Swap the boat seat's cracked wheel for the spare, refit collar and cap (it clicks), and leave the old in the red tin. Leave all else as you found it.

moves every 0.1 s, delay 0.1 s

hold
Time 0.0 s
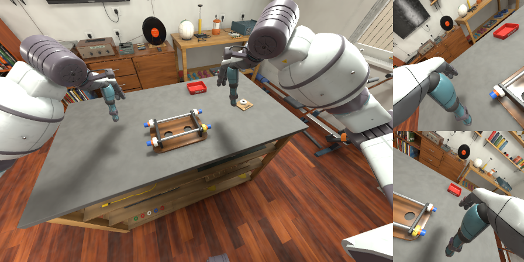C549 R530574368500600500479500598119t521486652i530630654m506630655e633574308 L417588360500600500521500402119t522514652i530370654m506370654e356587256

hold
Ri501500500m501500500
Ri503500500m502500500
Rm503500500
Ri502501500
hold
Ri501500500
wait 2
Re504493499
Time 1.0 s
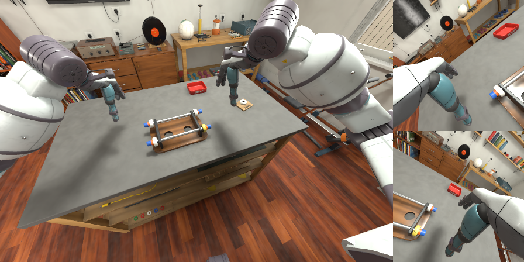C549 R530574368500600500479500598119t521486652i534630654m509630655e633574308 L417588360500600500521500402119t522514652i530370654m506370654e356587256

Re508483499
Re512476498
Re513475497
Re511475497
Re510476497
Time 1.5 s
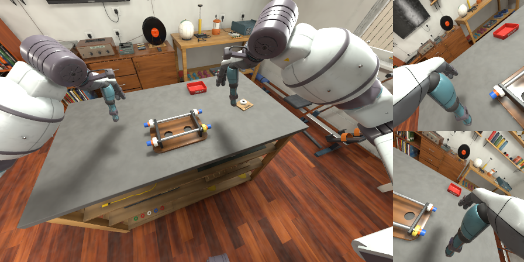C549 R530574368500600500479500598119t521486652i534630654m509630655e638562307 L417588360500600500521500402119t522514652i530370654m506370654e356587256

Re509477497
Re510477496
R501500500e506481497
Re503490498
hold
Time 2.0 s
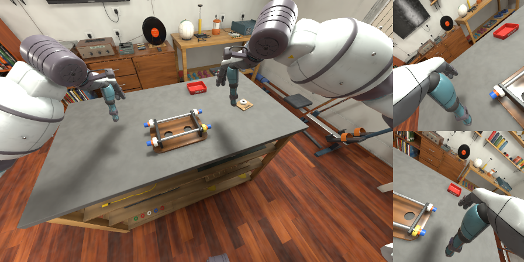C549 R530574368500600501479499598119t521486652i534630654m509630655e642552306 L417588360500600500521500402119t522514652i530370654m506370654e356587256

hold
Le497496499
Le492487498
Le488480496
Le488480495
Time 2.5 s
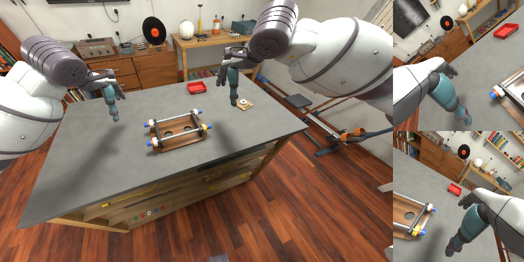C549 R530574368500600500479500598119t521486652i534630654m509630655e642552306 L417588360500600500521500402119t522514652i530370654m506370654e353582255

hold
hold
hold
Ri500498501 L501500500
R500502500499500503500t500503501i500493501m500496500 L503500499500503500500t500497501i500503501m500504500
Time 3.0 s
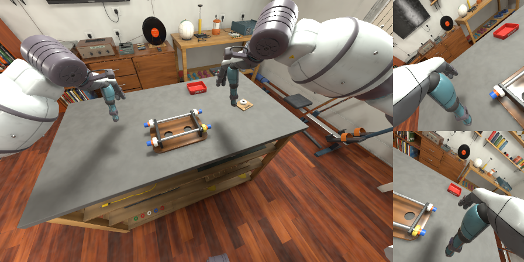C549 R530574368500600500479499598119t521486652i534629654m509630655e642553306 L417588360500600500521500402119t522514652i530370654m506370654e352579255

R501505499497501506500t500507501i500490501m500493500 L506500498500506500500t500493501i500507501m500507500
R502509499494501510500t500510501i500490500m500490500 L510500496500511500500t500490501i500510501m500510500
R503512499493501514500t500510501i500491500m500490500 L515501494500515500500t500490500i500510500m500510500
R504515499492502516500t500510500i500490500m500490500 L517501493500518500500t500490500i500509500m500511500
R504516498491503518500t500510500i500490500m500489500 L518501493500519500500t500490500i500509500m500511500
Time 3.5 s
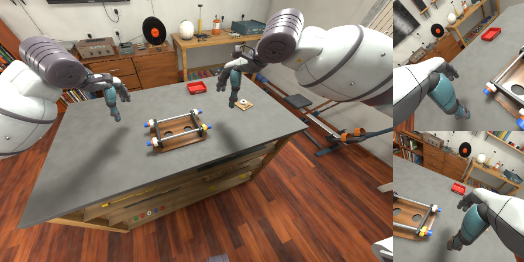C549 R531579367480598491480506598094t522500654i534613655m509616654e648554298 L424588357500600500499500400095t522500653i530385655m506384654e351580253

R503517498491502518500t500510500i500490500m500489500 L518502493500519499500t500490500i500510500m500511500
R504518499491502518500t500510500i500490500m500489500 L518503493500519499500t500489500i500510500m500510500e498499497
R504519499491502518500t500510500i500489500m500490500 L517504494500519500500t500489500i500510500m500510500
R503520498491502518500t500509500i500489500m500490500 L518504494499520500500t500490500i500510500m500511500
R503521498491502518500t500509500i500495500m500490500 L519505493499520499500t500490500i500511500m500511500
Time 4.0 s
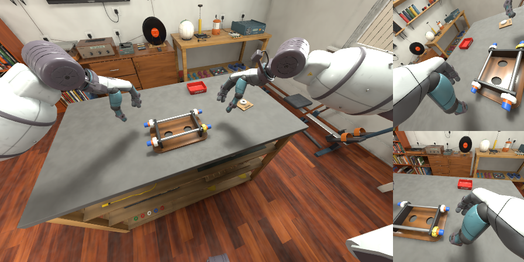C549 R531588365450583476480516597061t522516654i534595655m509599655e657556285 L433590354499600500464500407062t522483653i530401655m506401655e351580253

R503521499491503519500t500509500i500496500m500495500 L518504493500519499500t500491500i500505500m500505500
R503521498491503518500t500502500m500496500 L517505493500519499500t500493500i500505500m500505500
R503521498492502518500t500503500 L518505493499519500500t500498500i500504500
R502522498492502518500t500503499i500497499m500497499 L518505494499519500500t500502500i500502500m500501500
R502522498491502518500t500501500i500500499m500499500 L518505494500519500500t500495499i500505499m500502499
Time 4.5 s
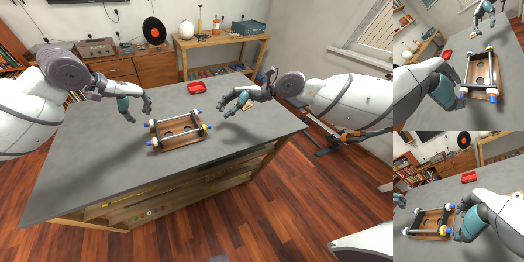C549 R531598364425558467477524594047t522523653i534591655m509591654e661557276 L443592350499600500433499426045t522475653i530410655m506410654e354582256

R502523498491502518500t500501500i500501500 L518506494500519499500t500499500i500501500m500501500
R502524498491502518500m500501500 L518507493500519499500t500497500i500503500
R501525497491502517500e498520494 L518508493499519500500t500501500i500499500
R500525497491502517500e496524494 L517509493499519500500
R497522497492502515500e494528494 L515511495500516500500
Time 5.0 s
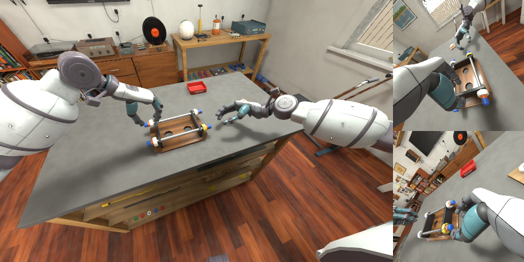C549 R531610362411526463471530591047t522524653i534592655m509592654e660567273 L453596346500600500411500454042t522473653i530412655m506411654e358585260

R494517496494502512500e493531493 L511513496500512500500
R491509495496501508500e494525494 L507513497499507500500
R491504496e496516496 L503511499499503500500
L500506500
R498501499
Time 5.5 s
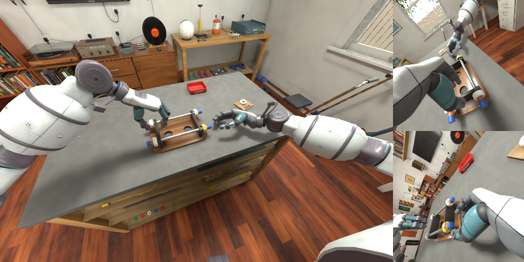C549 R527614361408512463469532589047t522524653i534592655m509592654e658578270 L456602345500600500406499465043t522474653i530411655m506411654e360588262

hold
hold
R496501499t500502500i500498500m500499500 L500504500t500499500i500501500m500502500
R492502498t500505500i500495500m500496500e496509500 L501508499t500496500i500505500m500505500
R488502497500499501500t500505500i500495500e494514500 L501513499
R486502495t500505500i500495500m500496500e494511502 L500515500t500496500i500505500m500505500
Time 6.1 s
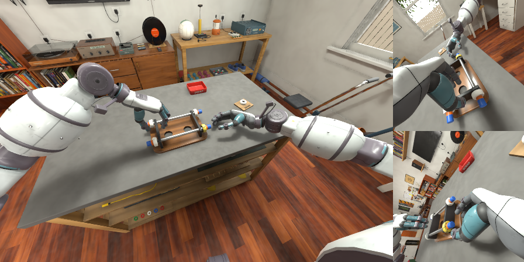C549 R525615360408512463469532589041t522527653i534588655m509589654e656581270 L456604345500600500406499465037t522471653i530414655m506414654e360589261

R485500495t500504500i500495500m500496500e495507504 L500517500t499497500i500505500m500505500
R485500495t500504500i500495500m500496500 L500517500t499497500i500505500m500505500
R487500495t500504500i500495500m500496500 L500515500t500497500i500505500m500505500
R489500496t500504500i500495500m500496500 L500512500t500496500i500505500m500505500
R493500497t499504500i500495500m500496501 L500509500t500496500i500505500m500505500
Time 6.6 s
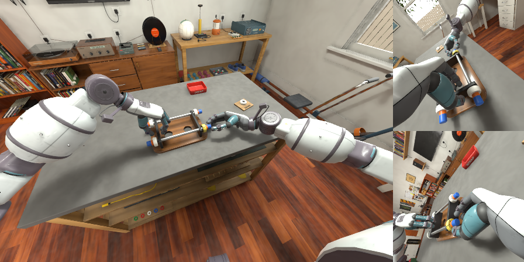C549 R518615357408511463468532589028t522534653i534581655m509583654e654583272 L456612345500600499406499465025t521467653i530422655m506422655e361592258

R495500498t499505500i500495500m500496501 L500506500t500496500i500505500m500505500
Rt500505500i500495500m500495500 Lt500496500i500505500m500505500
Rt500505500i500495500m500494500 Lt500496500i500505500m500505500
Rt500500499i500494500m500494500 Lt500496500i500501500m499500500
Ri500499500m500495500 Lt500496500m500499499
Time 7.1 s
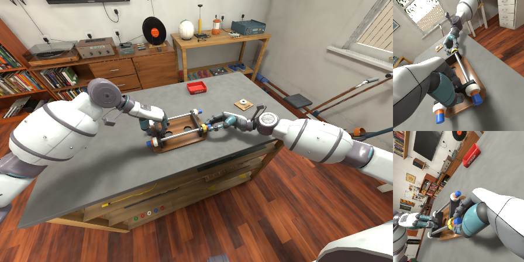C549 R516615357408511463468532589016t521539654i534574655m509575655e654584273 L456614345500600500406500465012t522460653i530428655m506428655e361593258

Rm500494499 Lt500496500
Rm500497499 Lt500496500
Rt501506499i499494499 Lt500498500i500504499m500502500
Rt501511498i499492498m500497498 Lt500493498i500509498m500504499
Rt501509498i499494498 Lt501485494i500513495m500507497
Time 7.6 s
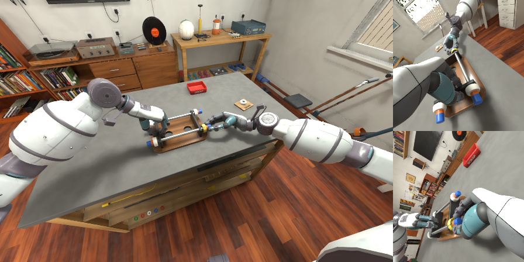C549 R516615357408511463468532589014t521538653i534572655m509572655e654584273 L456614345500600500406500465009t522457653i530428655m506427655e361593258

R500499499t500502499i500499499m500499499 Lt503472488i499520491m500510495
R501498499t500498500i500502500m500500501 Lt505463482i499526487m501513494
Rt500498500m500501500
Rt500498500i500502500m500501500 Lt505463483i500526488
Rt500498500
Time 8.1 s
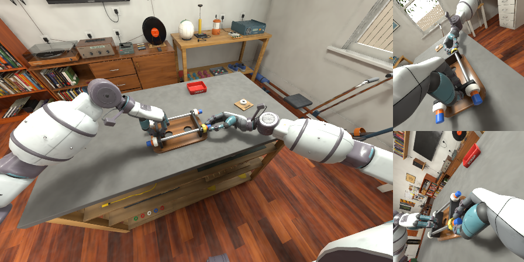C549 R516615356408511463468532589017t521537653i534574655m509574655e654583272 L456615345500600500406500465006t522455652i529430654m506429654e361593257

Rt500496500i500504500m500503500
Rt500497500m500503500
Rt500499500m500503499
Rt501503500i499496499m500497499
Rt501506501i499493500m500495500
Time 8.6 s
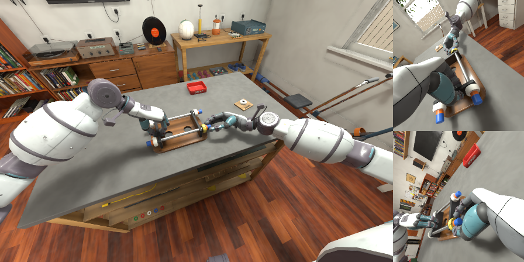C549 R516615357408511463468532589022t521534653i534577655m509576654e654583272 L456615345500600500406500465006t521455652i529430654m506429654e361593257

Rt500509500
Rt500501500i500499500m500499500
Rt501508497i499496498m500495497
Rt502521492i498490495m499489494
Rt504532487i497484493m499484492
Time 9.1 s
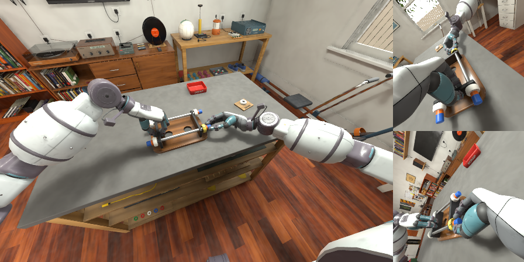C549 R516615356408511463468532589011t521540652i533572654m509573654e654583272 L456615345500600500406500465006t521455652i529430654m506429654e361593257

hold
Rt503525491i498487495m499487494
R500500500t502521493i498489496m499488495
hold
Rm499489495
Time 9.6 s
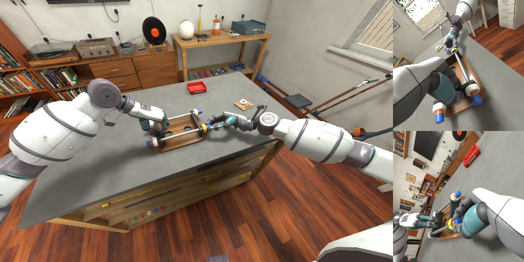C549 R516615357408511463468532589011t521541652i533572654m509573654e654583272 L456615345500600500406500465006t521455652i529430654m506429654e361593257

hold
hold
hold
hold
Rt502520494i499490497m500490496
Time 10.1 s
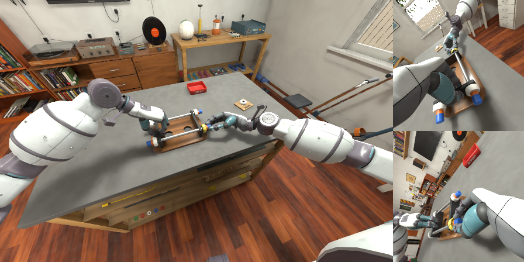C549 R516615357408511463468532589011t521541652i533572654m508573654e654583272 L456615345500600500406500465006t521455652i529430654m506429654e361593257

hold
hold
hold
R503500501
R506500501
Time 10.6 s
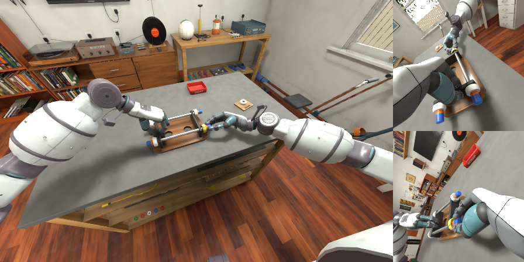C549 R517615357408511463468532589011t522541653i534571654m509573654e654583272 L456615345500600500406500465006t521455652i529430654m506429654e361593257

R508500502t502520493i497489496m499489495
R510500503t502523492i497487495m499487494
R510500503t502526490i497485494m499485493
R508500502t503527489m499484492
R504500501t502521492i497488495m499487494
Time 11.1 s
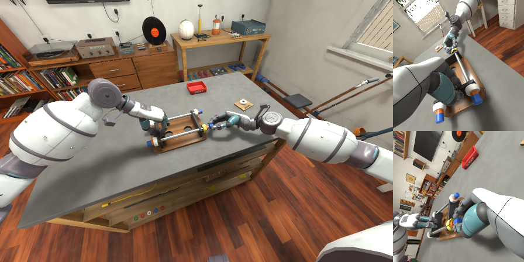C549 R520615357408511463468532589010t522542652i535571654m510573654e655583271 L456614345500600500406500465006t521455652i528429654m506428654e361593257

R503500501t502518494i497490496m498489495
R503500501
R503500501
R503500501
R503500500
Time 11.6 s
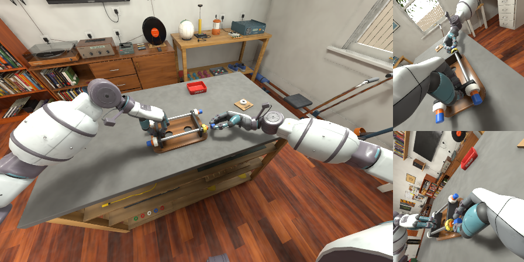C549 R522615358408511463468532589011t522541652i534572654m508572654e656582270 L456614345500600500406500465006t521455652i528429654m506428654e361593257

hold
R500500500
hold
hold
R500499502501499498500t501516495i498491497m500491496
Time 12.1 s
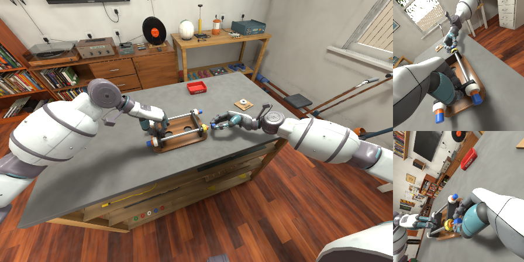C549 R522615358408511463468532589011t522541652i534572654m508572654e656582270 L456614345500600500406500465006t521455652i528429654m506428654e361593257

R500499504503498495500t501513496i498492497m500493496
R501497507507496492500t501510497i499494498m500494497
R501497509510495489500t500509498m500495498
R500496512511494487500t500508498i499495498
R500496512511494486500m500496499
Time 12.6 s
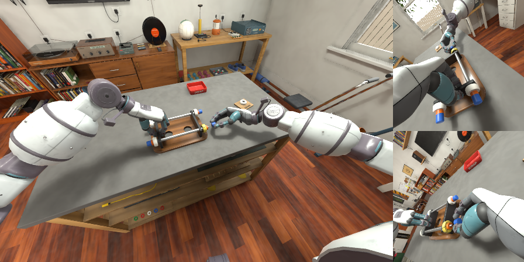C549 R523614362414531459466526590012t521539653i534571654m508572654e655578276 L456614345500600500406500465006t521455652i528429654m506428654e361593257

R500495512512494486500t501508498i499496499
R500496511512494486500
R500497511512493486500t501506498i499497499
R500498511512493486500m500496498e494491516
R499498512512494486500
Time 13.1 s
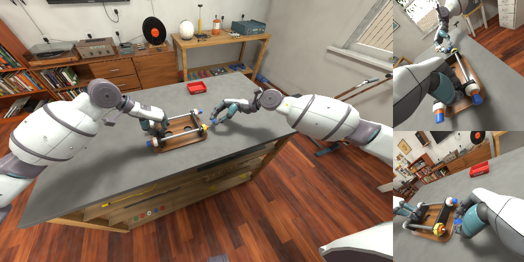C549 R523614368431560459460516590013t521539653i533572654m508573655e652573284 L456615345500600500406500465006t521455652i528429654m506428654e361593257

R499499511512494485500t501507498
R499500510512494485500
R499499511513494486500t500508498i499496499
R499499510512493486500t500509498
R499500510512493486500t500507499
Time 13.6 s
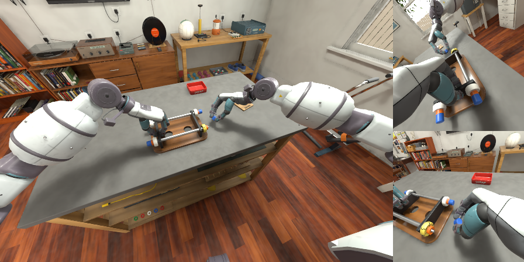C549 R524615374454583469453507588012t521539652i533572654m508573654e648571292 L456615345500600500406500465006t521455652i528429654m506428654e361593257

R499500510512494486500t500506499i500497499m500497499
R498501510512494486500t501505499
R499502510512494486500t501507499
R499502510512493486500t501506498
R499503509512493486500
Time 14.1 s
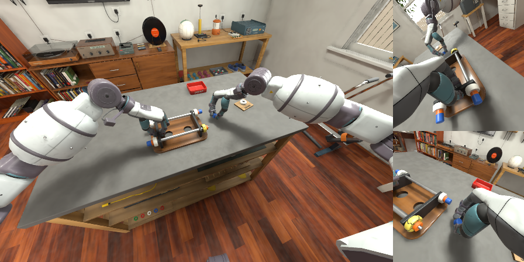C549 R524616381480597485444502583013t521539653i534572654m508573655e643571299 L456615345500600500406500465006t521455652i528429654m506428654e361593257

R498504509512494486500
R498505509511494487500t500505499
R499507508510495488500t500506499
R500509506508496491500t500505499
R499511503505497495500t501506498
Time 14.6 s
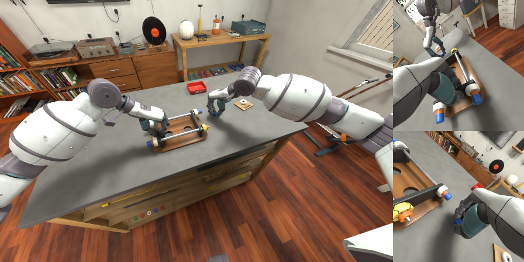C549 R525620386503600502436500577013t521539653i534571654m508573655e638572304 L456615345500600500406500465006t521455652i528429654m506428654e361593257

R500511501
R500508500501500499500t501506499
R500504500
R500502500
hold
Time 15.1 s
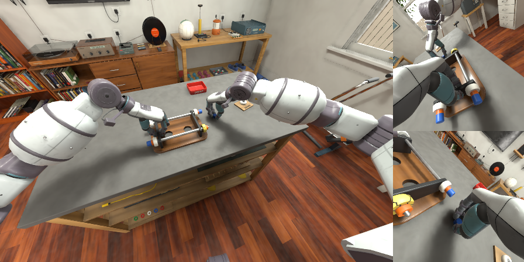C549 R525623386505600505435500576013t521539653i534571654m508573655e637574304 L456615345500600500406500465006t521455652i528429654m506428654e361593257

hold
hold
R500501500
hold
R500502500
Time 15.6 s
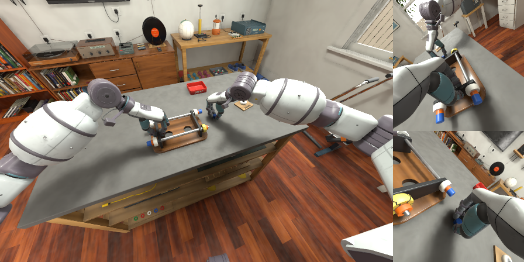C549 R525624386505600505435500576013t521539653i534571654m508573655e637574304 L456615345500600500406500465006t521455652i528429654m506428654e361593257

R500503500
R500503500
R500500500t500507498 L500500500
hold
hold
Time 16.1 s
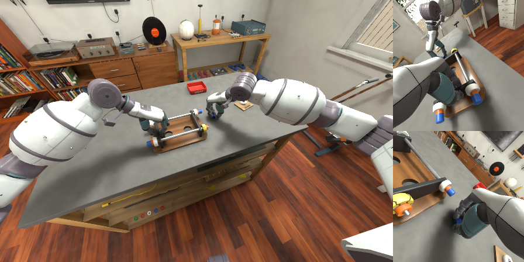C549 R525624386505600505435500576012t521539653i534571654m508573655e637574304 L456615345500600500406500465006t521455652i528429654m506428654e361593257

Rm500496498
hold
hold
R500500499t500503499i499499499m500498499 Lt505469487i501523490m500511495
R500499499t500501500i500501500m500500501 Lt504475490i501520492m500509496
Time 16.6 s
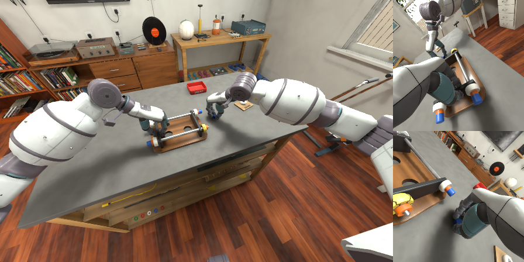C549 R525624386505600505435500576013t521539653i534571654m509573654e637574304 L456615345500600500406500465006t522455652i531429655m506428654e361593257

Rt500499500m500501500 Lt503478492i499516494m500508497
Lt501480493i496513495m500507497
Rt500499500i500501500m500501499 Lt501482493i497512495m500506497
Rt500499500i500502500m500502500 Lt501483494
R500497500t500495500i500506500m500506500 Lt501484495m500505498
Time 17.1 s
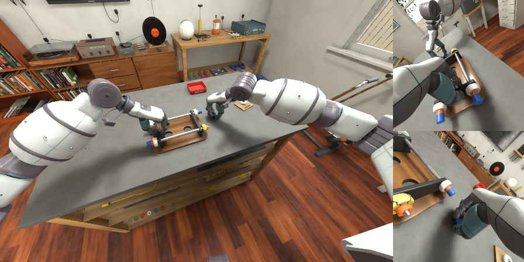C549 R525623386505600505435500576018t521537653i534574654m509576655e637574304 L456615345500600500406500465007t522456653i530429654m505429654e361593257

R500493500t500492500i500511500m500511500 Li499512496
R500488499498501503500t501490500i500513500m500512500 Lt502485495
R500485497496502505500t501489500i500512500m500511500 Li500511496
R501486495493504508500t500489500i500511500m500510500
R501489493490505511500t500490500i500510500m500509500
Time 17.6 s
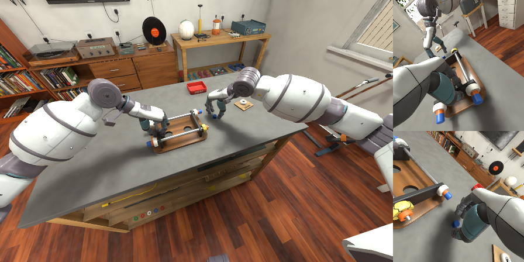C549 R525617385499600499438500578048t521523653i534591654m509592655e639572303 L456614345500600500406500465007t523456653i531429655m505428654e361593257

R502491492489506513500t500495500
R502492491488506514500t500499500
R502494490488506514500
R501495491488506514500 Lt501486495m501504498
R501497491488506514500
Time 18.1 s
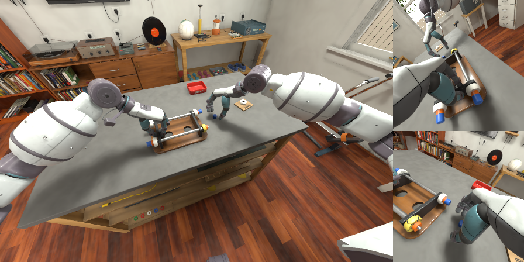C549 R524613379473594480446503584058t521519653i534597654m509597655e644571297 L456614345500600500406500465007t523456653i531429655m505428654e361593257

R501498491488507514500
R502499490488507514500
R502499490488506514500
R501501490488506514500
R501501490488506514500
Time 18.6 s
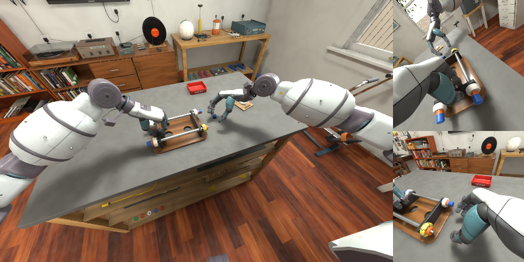C549 R524612373447578466455509589058t521519653i534597654m509597655e649572290 L456615345500600500406500465007t523456653i531429655m506428654e361593257

R501501489488506514500
R501501489488506514500
R501502490488506513500
R501503490488507513500
R500504489488507514500
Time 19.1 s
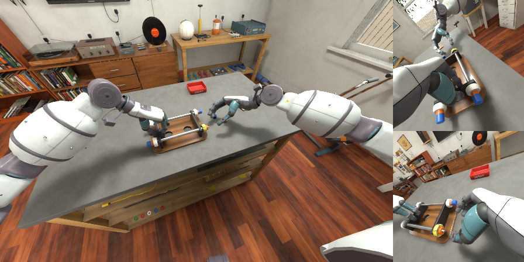C549 R524612367426553459462518591058t521519653i534597654m509597655e653574282 L456615345500600500406500465007t523456653i531429655m506428654e361593257

R500506488488506514500
R500507489489506514500e505507486
R499507489489506514500
R498507488489506513500
R496507488489505512500
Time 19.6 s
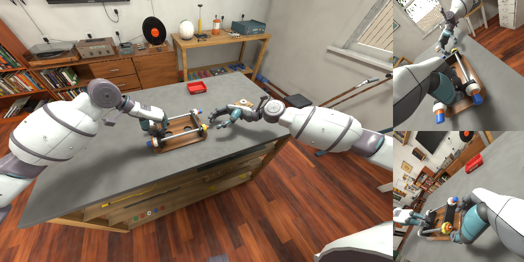C549 R523614361412524460467528590058t521519653i534597654m509597655e656578274 L456614345500600500406500465007t523456653i531429655m506428654e361593257

R492505489492504509500
R488504491495503506500
R488501493
R490501496499500501500
R494500498
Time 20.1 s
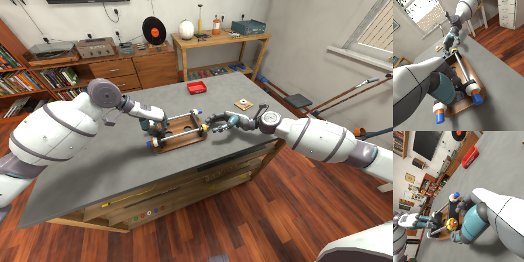C549 R518615357408512462468533589058t521519653i534597654m509597655e655583272 L456614345500600500406500465007t523456653i531429655m506428654e361593257

R498500499
hold
hold
R495500498t500503500i500499500m500498500
R490499497t500506500i500495500m500495500
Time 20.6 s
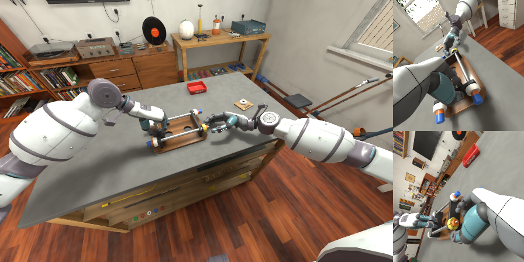C549 R517615356408512462468533589057t521519653i534597654m509597655e654583272 L456614345500600500406500465007t523456653i531429655m506428654e361593257

R487499496m500495500
R488500496t500504500i500495500m500495500
R490501496t500504500i500496500m500495500
R493500497i500496500m500495500
Rt500503500i500496500m500495500
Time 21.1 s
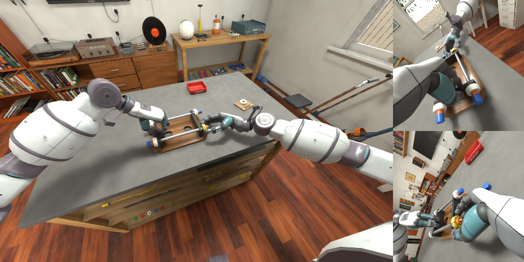C549 R511615354408512462467533589042t521526653i534590654m509588655e653584274 L456614345500600500406500465007t523456653i531429655m506428654e361593257

R499500499t500504500i500496500m500495500
Rt500504500i500496500m501495500
R500500500t500504500i500496500m501500500
Rt500504500i500496500
Rt500501500i499500500m500498499
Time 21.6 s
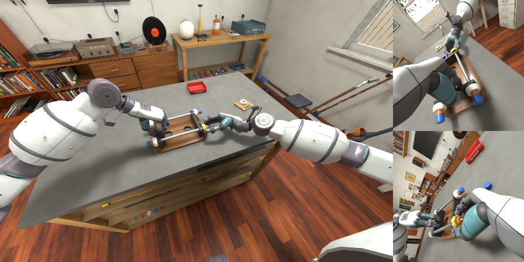C549 R511615354408512462468533589034t521530653i534585655m509586655e653584274 L456614345500600500406500465007t523456653i531429655m506428654e361593257

Rt501505499i499499500m499494499
Rt501508498i499497499m499493498
Rm500495498
R502500501t500508498i500495499m500494498
R504500502
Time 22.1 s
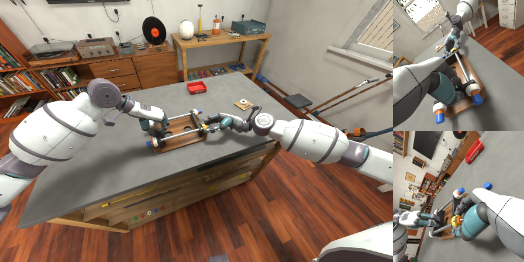C549 R511615355408512462468533589032t522531653i533584654m509583654e653584274 L456614345500600500406500465007t523456653i531429655m506428654e361593257

R505500502t500509498
R504500502
R503500501
R501500500
R498500499
